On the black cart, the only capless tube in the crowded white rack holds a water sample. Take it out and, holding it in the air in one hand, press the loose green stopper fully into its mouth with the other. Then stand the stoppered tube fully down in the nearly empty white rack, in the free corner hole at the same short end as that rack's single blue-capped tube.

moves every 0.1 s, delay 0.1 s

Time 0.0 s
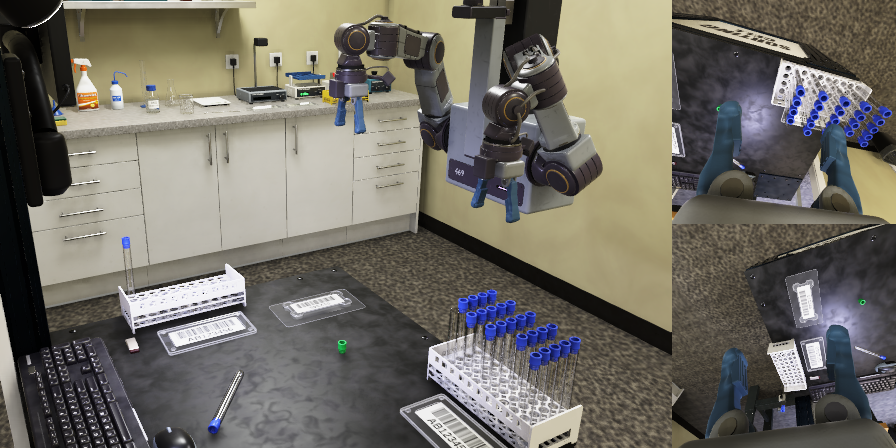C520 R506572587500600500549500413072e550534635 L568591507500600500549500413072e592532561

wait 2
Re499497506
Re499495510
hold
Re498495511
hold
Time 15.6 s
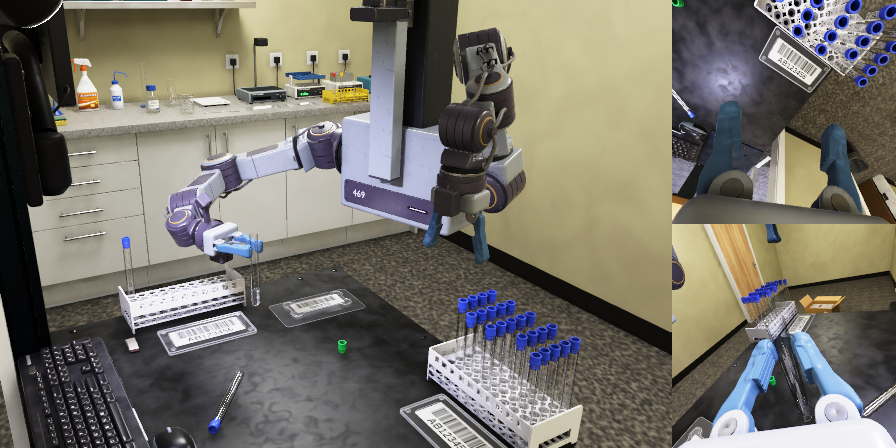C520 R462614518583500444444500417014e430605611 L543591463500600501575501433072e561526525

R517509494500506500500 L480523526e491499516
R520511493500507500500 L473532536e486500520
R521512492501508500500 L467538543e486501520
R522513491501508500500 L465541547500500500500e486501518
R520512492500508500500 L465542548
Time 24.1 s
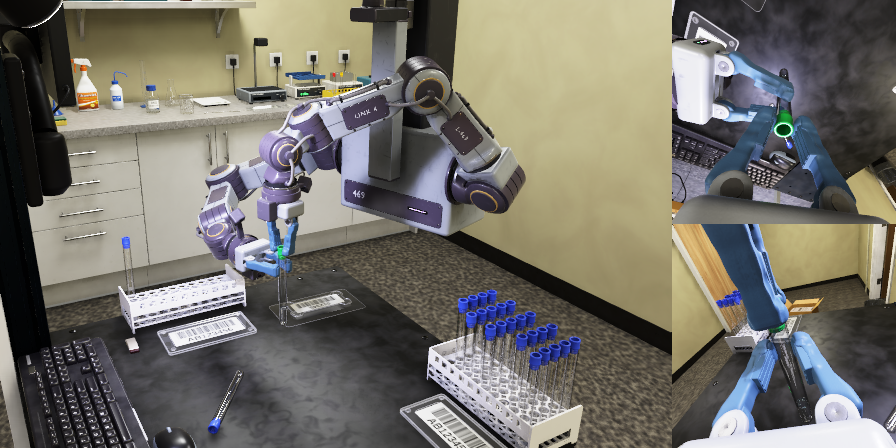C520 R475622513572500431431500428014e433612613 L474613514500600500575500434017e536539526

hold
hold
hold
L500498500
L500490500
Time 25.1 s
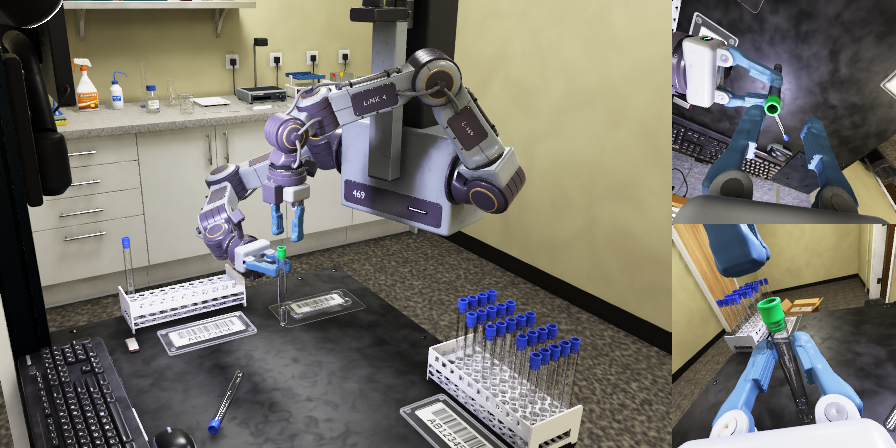C520 R475622513572501431431500428014e433612613 L478603512499600500575500434034e540535527

R472495508500514499500 L548479476
R463493511500519499500 L549482476
R457492513499522499500 L541486480
R454491514499523499500 L531490485
R453492514499523499500 L519494491
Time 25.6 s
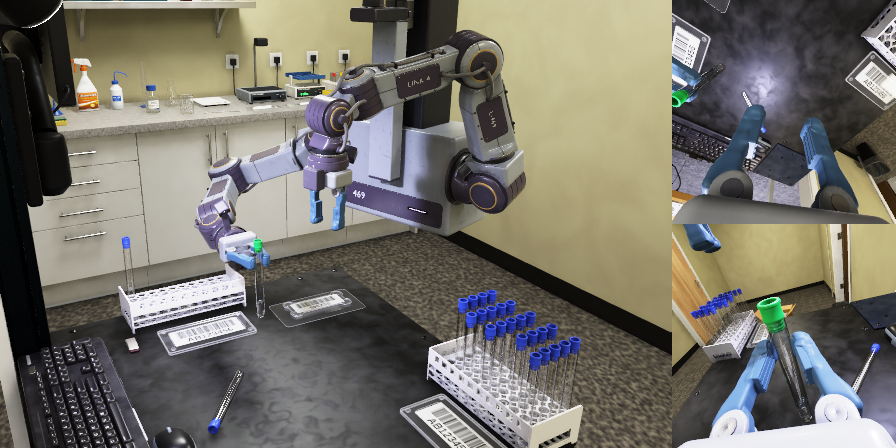C520 R462620517554500416416501446014e432611623 L496595503499600500575501433034e556527526

R452493514499524499500
R452494514499524498500
R452495514499524498500 L501500499
R453496515499524499500
R452498515499524499500
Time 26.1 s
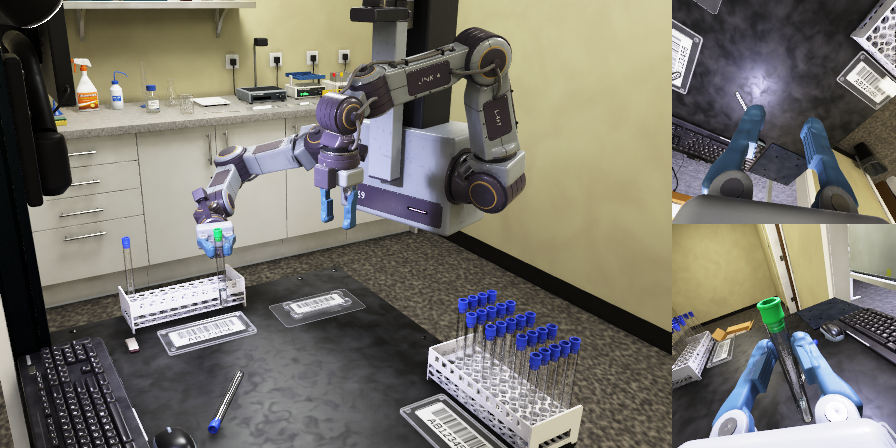C520 R442617523524498403403502476014e434606635 L500594501500600500575500433034e560526526

R452499515500524499500e506496517
R452500515500524499500
R453501515500524499500
R453501516499525499500
R453501516499525498500
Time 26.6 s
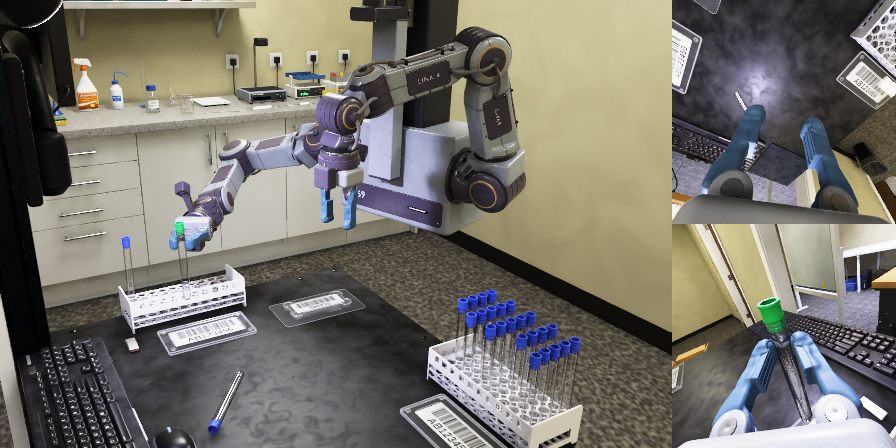C520 R422617529490498401401503510014e436604642 L500594501500600500575500433034e560526526

R453501516499524498500
R453501516500524499500
R454501516500523499500
R461501514500520499500
R470501511500516499500
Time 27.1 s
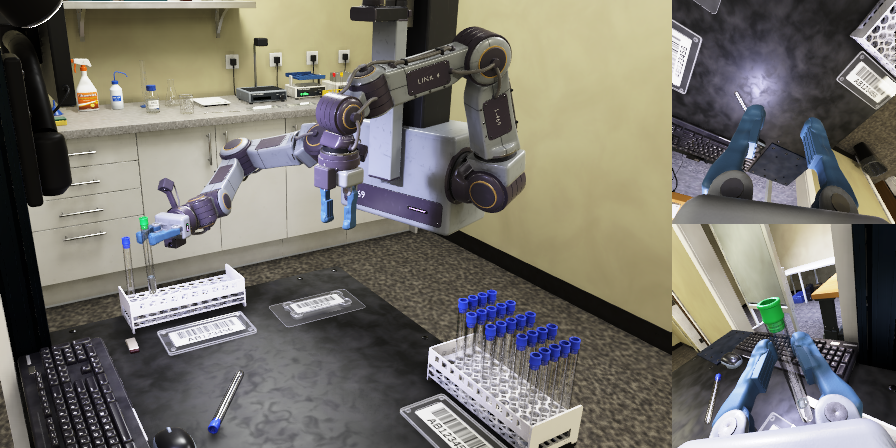C520 R403617536458498409409505542014e436603643 L500594501500600500575500433034e560526526

R482501507500510500500
hold
hold
hold
hold
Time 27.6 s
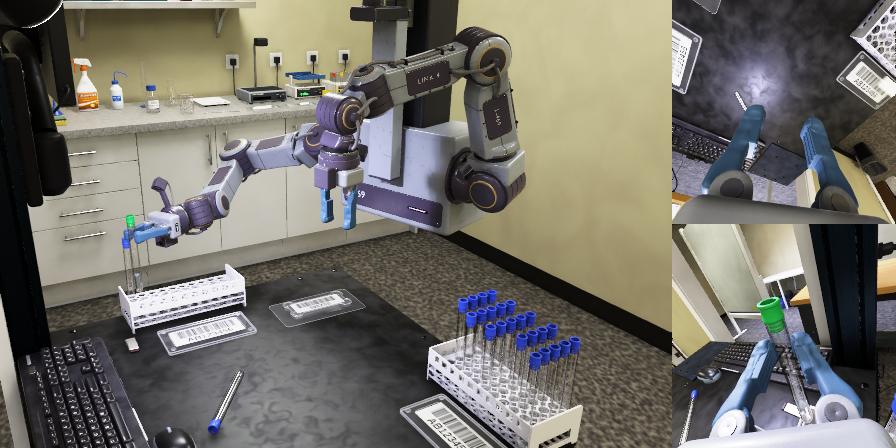C520 R397617538448498415415505552014e436604643 L500594501500600500575500433034e560526526

R499508497
R499516496499500500500
R500524496
R501528497
R501528498e503518493
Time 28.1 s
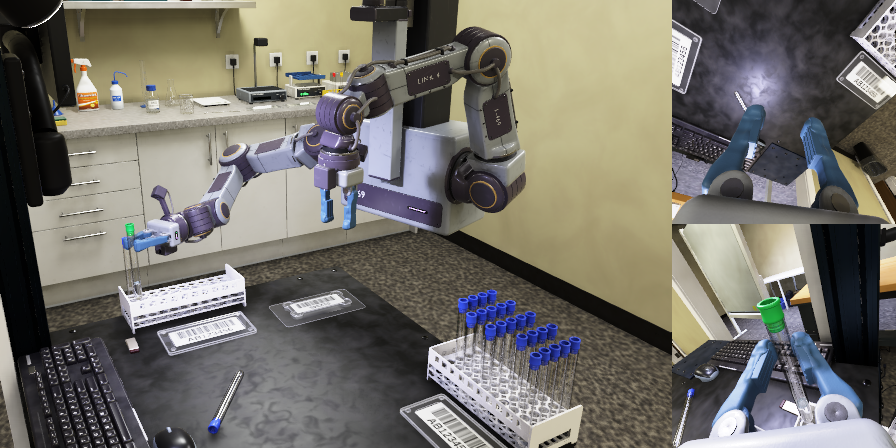C520 R397622537448497415415506552014e436606641 L500594501500600500575500433034e560526526

R501525498
R501522498
R501520499
R500517499
R501514499
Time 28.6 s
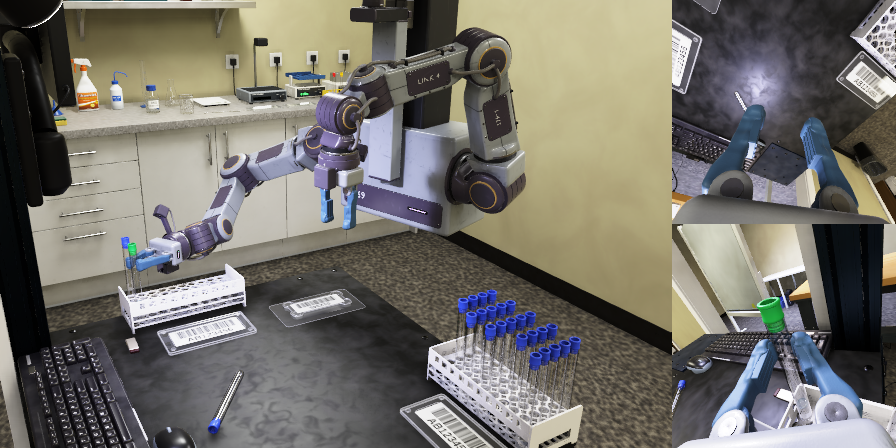C520 R397632536448497415415506552014e437613638 L500594501500600500575500433034e560526526

hold
hold
R500502500
hold
hold
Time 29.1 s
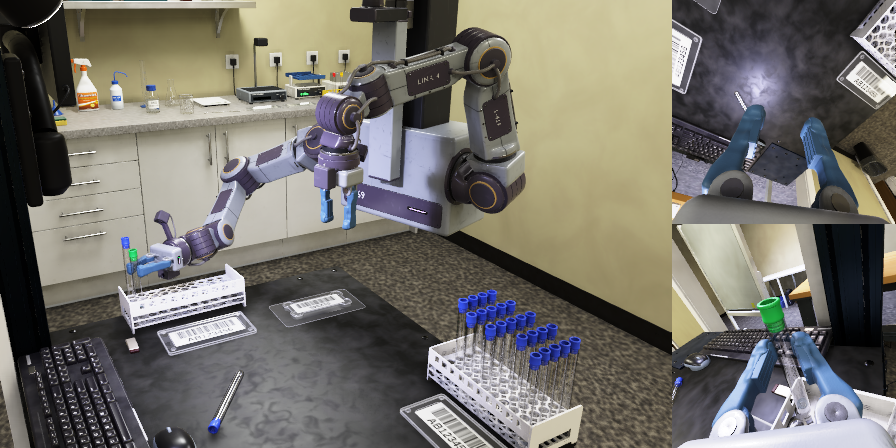C520 R397634536448497415415506552014e438614637 L500594501500600500575500433034e560526526

R500500500
hold
hold
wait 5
R500500500500500500520
hold
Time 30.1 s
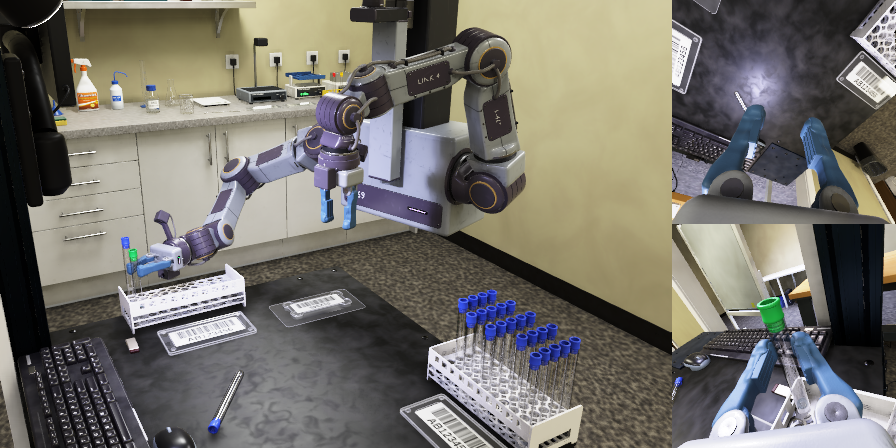C520 R397634536448497415415506552014e437614637 L500594501500600500575500433034e560526526

hold
hold
hold
hold
R501500502
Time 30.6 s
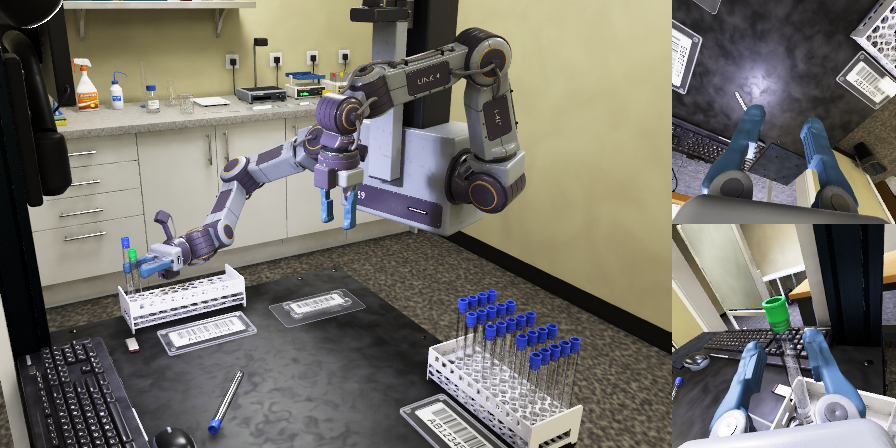C520 R397634536448497415415506552034e437614637 L500594501500600500575500433034e560526526

R506500510
R513499520
R519490533
R523482539
R520478536
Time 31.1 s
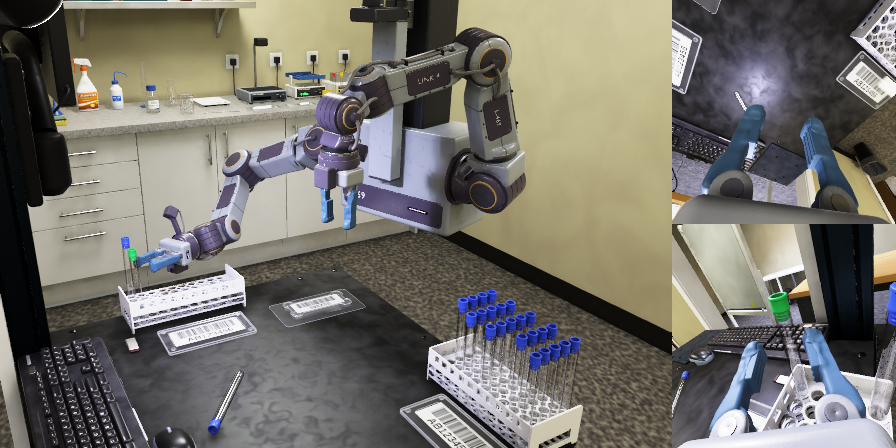C520 R401633543448497415415506552034e438611642 L500594501500600500575500433034e560526526

R516480528
R509487516 L500500500
hold
hold
hold
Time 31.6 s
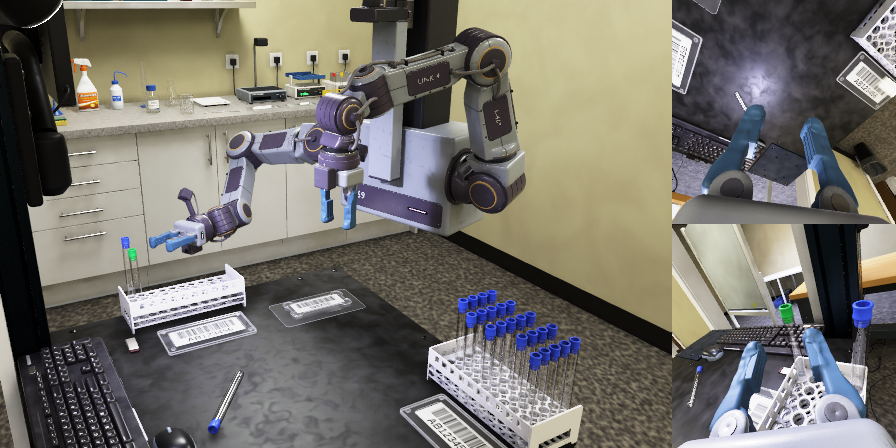C520 R406627552448497415415506552034e440601651 L500594501500600500575500433034e560526526

hold
hold
hold
hold
hold
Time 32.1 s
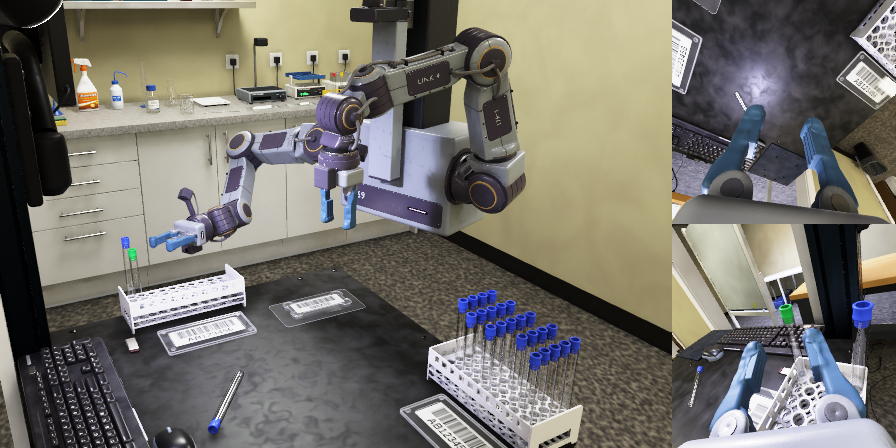C520 R406627552448497415415506552034e440601651 L500594501500600500575500433034e560526526

hold
hold
hold
hold
hold
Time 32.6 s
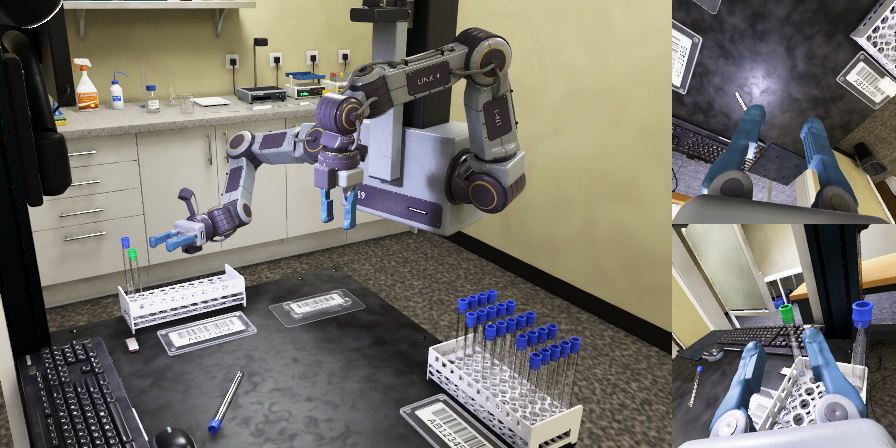C520 R406627552448497415415506552034e440601651 L500594501500600500575500433034e560526526

done
